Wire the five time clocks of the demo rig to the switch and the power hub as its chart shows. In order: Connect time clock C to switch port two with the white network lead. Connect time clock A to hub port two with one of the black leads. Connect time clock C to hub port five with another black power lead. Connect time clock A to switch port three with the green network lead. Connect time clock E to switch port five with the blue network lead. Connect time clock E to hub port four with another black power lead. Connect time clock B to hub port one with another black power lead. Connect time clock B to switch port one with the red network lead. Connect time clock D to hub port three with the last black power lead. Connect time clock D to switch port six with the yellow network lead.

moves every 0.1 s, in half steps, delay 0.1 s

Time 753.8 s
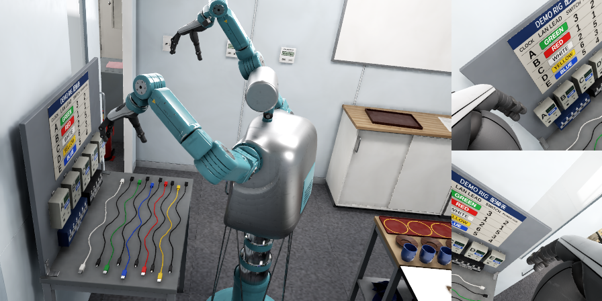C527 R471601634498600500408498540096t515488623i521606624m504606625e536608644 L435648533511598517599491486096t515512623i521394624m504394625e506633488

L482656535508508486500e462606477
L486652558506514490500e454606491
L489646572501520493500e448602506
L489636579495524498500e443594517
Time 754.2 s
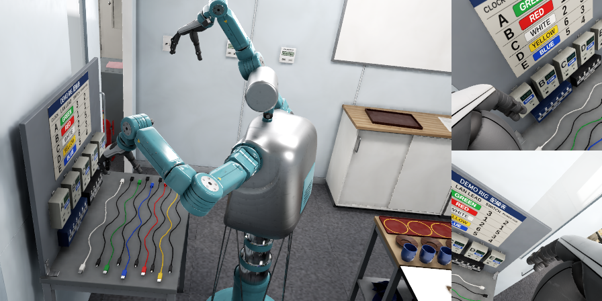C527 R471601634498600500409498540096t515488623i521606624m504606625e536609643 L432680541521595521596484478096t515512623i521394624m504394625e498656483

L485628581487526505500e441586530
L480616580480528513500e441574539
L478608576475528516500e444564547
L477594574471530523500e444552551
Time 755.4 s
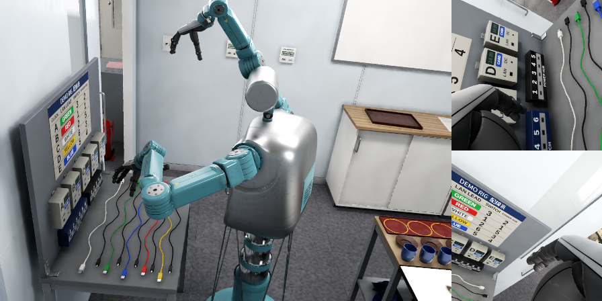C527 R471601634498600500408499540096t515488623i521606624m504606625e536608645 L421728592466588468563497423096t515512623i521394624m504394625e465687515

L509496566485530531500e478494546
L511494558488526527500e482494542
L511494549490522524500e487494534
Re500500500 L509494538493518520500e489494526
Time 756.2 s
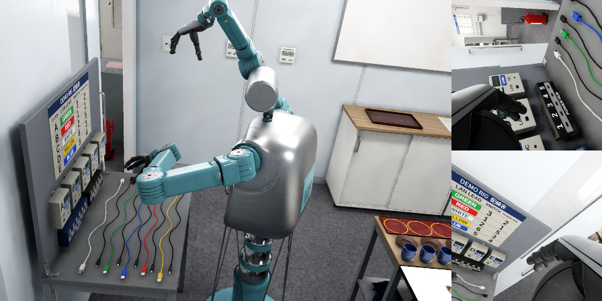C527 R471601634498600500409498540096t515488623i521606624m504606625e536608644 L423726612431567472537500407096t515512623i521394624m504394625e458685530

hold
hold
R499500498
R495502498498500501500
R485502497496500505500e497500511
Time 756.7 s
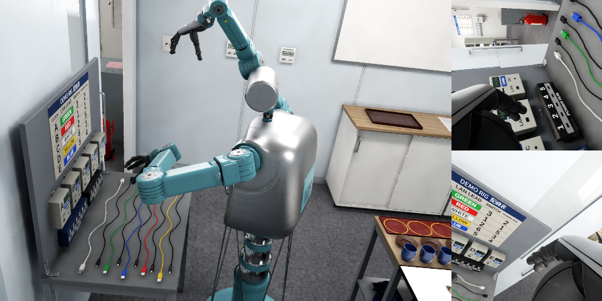C527 R471601634498600500408498540096t515488623i521606624m504606625e536608644 L423726612431567472537500407096t515512623i521394624m504394625e458685530

R472504495489500508500e493498520
R462504493482500510500e490500524
R454504491477500512500e486502528
R447506486472500515500e483504536
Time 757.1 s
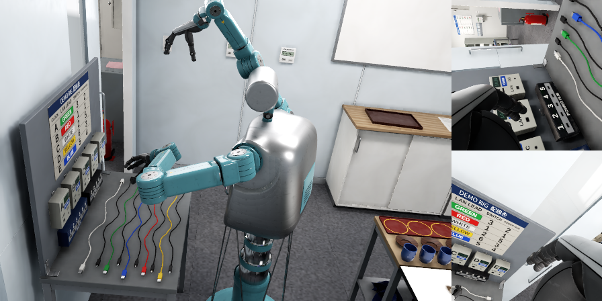C527 R464602632493599491409497541096t515488623i521606624m504606625e535608647 L423726612431567472538500407096t515512623i521394624m504394625e458685530

R439508481466500516500e481508545
R435508476457500517500e479510550
R435508472447500515500e479512557
R436508471439502513500e476516564
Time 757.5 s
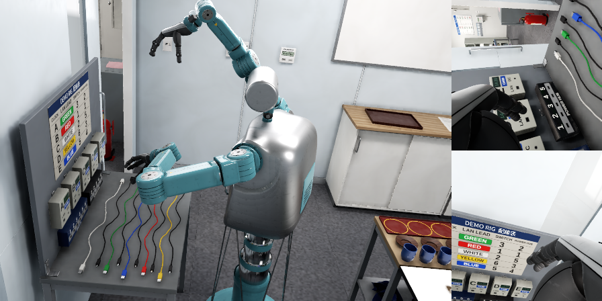C527 R451603626481591464409498542096t515488623i521606624m504606625e531610655 L423726612431567472537500407096t515512623i521394624m504394625e458685530

R440506469431502508500e476522568
R447502470422502504500e477528574
R453500473413504500500e479534578 L500500500
R460498481405506493500e481542581
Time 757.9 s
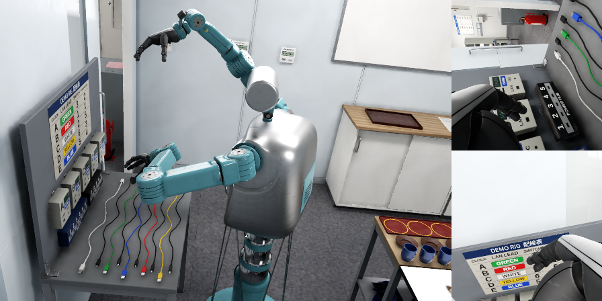C527 R439603618477560424410515540096t515488623i521606624m504606625e525615669 L423726611431567472538500407096t515512623i521394624m504394625e458685530

R467494493398506485500e483548582
R475492509392506477500e487554585
R482496526387504468500e492560584
R486502544383504461500
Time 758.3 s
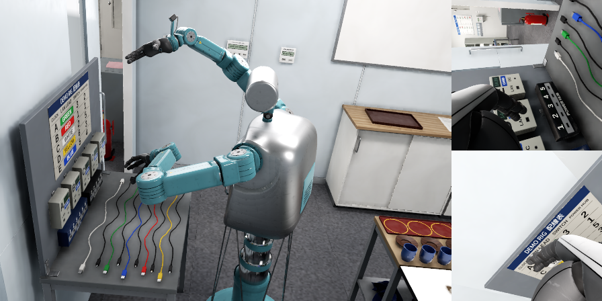C527 R432599617476495403416551518096t515488623i521606624m504606625e522624685 L423726611431567472537500407096t515512623i521394624m504394625e458685530

R486508562382504455500
R489520579380502452500
R490536594378500448500
R492554607377500446500
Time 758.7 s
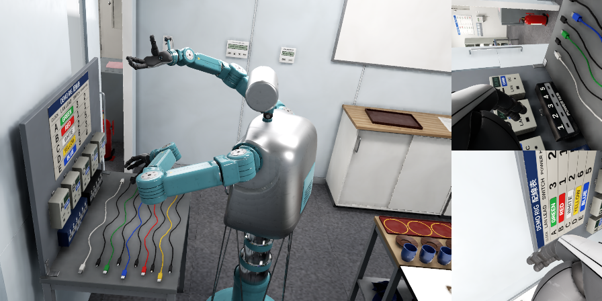C527 R429600633460431439438569463096t515488623i521606624m504606625e522639702 L423726611431567472537500407096t515512623i521394624m504394625e458685530

R495572617377502446500
R501590618380502447500e534576559
R509608616384504450500e540570553
R519622610385508453500e544566547
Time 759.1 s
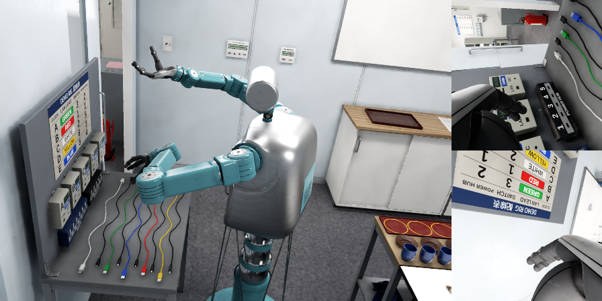C527 R427617660429430508458532415096t515488623i521606624m504606625e528655716 L423726612431567472537500407096t515512623i521394624m504394625e458685530

R528636601392512457500e544562540
R533642585403516460500e539554529
R529648566418522463500e529544520
R527648549433528466500e514534508
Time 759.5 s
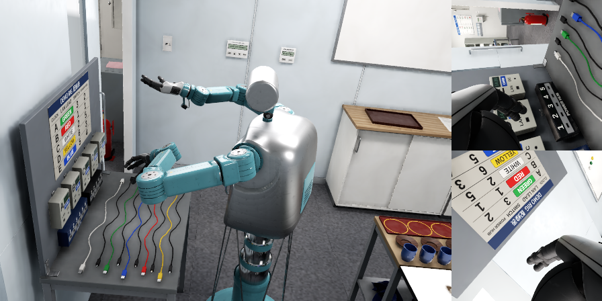C527 R433648682418480553451477416096t515488623i521606624m504606625e537668725 L423726612431567472537500407096t515512623i521394624m504394625e458685530

R530656543444532464500e505528502
R536672542451534456500e508532502
R544674540460532449500e510536501
R549658530471528447500e506534499
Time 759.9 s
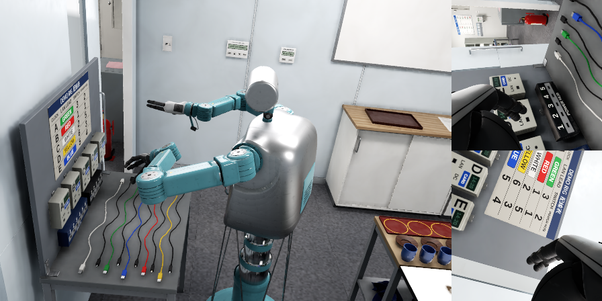C527 R441685692433528569426466442096t515488623i521606624m504606625e540675726 L423725611431567472538500407096t515512623i521394624m504394625e458685530

R551634522478522451500e506526499
R552612515483518457500
R550594509486514462500
R544576506488512470500
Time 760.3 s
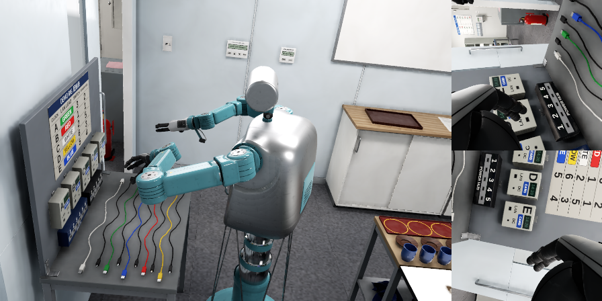C527 R453714696459557571410487459096t515488623i521606624m504606625e543682727 L423726611431567472537500407096t515512623i521394624m504394625e458685530

R536554503492510477500
R525536500495506482500
R513520500497504490500
R504508500
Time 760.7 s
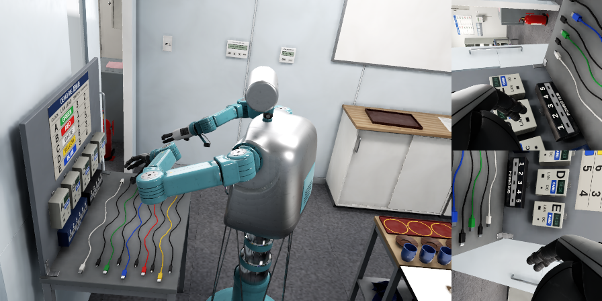C527 R461725697474567570406500465096t515488623i521606624m504606625e544685726 L423726611431567472538500407096t515512623i521394624m504394625e458685530

R502502499
hold
hold
B500500501
B503502509
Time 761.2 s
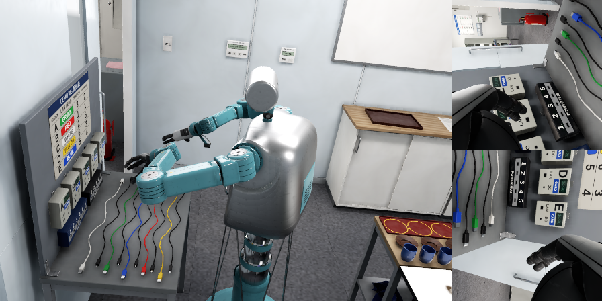C527 R461726697474567570406500465096t515488623i521606624m504606625e544685726 L423726611431567472538500407096t515512623i521394624m504394625e458685530

B509505523
B514508539
B518512552
B522514561
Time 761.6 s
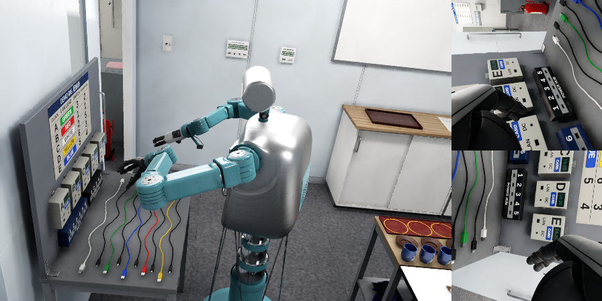C527 R448726687468567567410500457096t515488623i521606624m504606625e531685724 L418726598434567466546500411096t515512623i521394624m504394625e459685523

B524515565
B523515566
B521514562
B519512554
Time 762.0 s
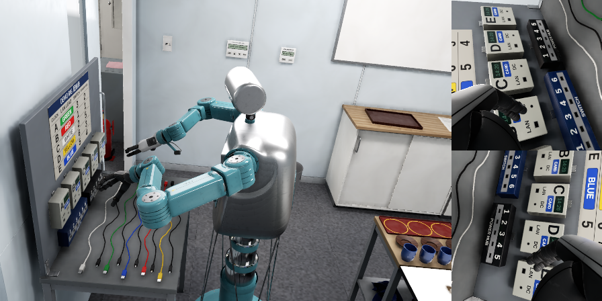C527 R420726659455567559420500440096t515488623i521606624m504606625e496685713 L409726566442567454563500422096t515512623i521394624m504394625e464685501

B515509542
B510506527
B504502512
hold
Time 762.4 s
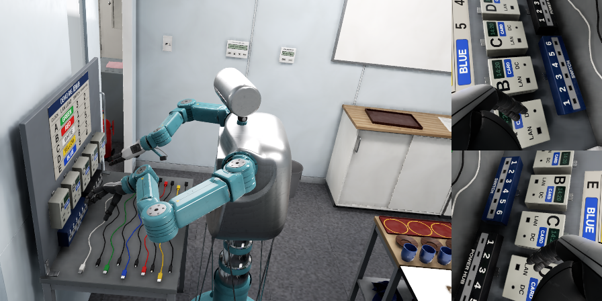C527 R408726640449567554427500431096t515488623i521606624m504606625e473685701 L407726547448567448571500430096t515512623i521394624m504394625e471685487

hold
hold
hold
hold
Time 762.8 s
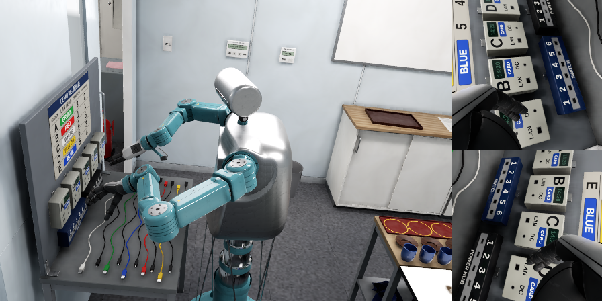C527 R408726641449567554427500431096t515488623i521606624m504606625e473685701 L407726548448567448571500430096t515512623i521394624m504394625e471685487

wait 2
Li499500500m500505500
Li497500500m500529496
Li496500500m501553477
Li495500500m502551460
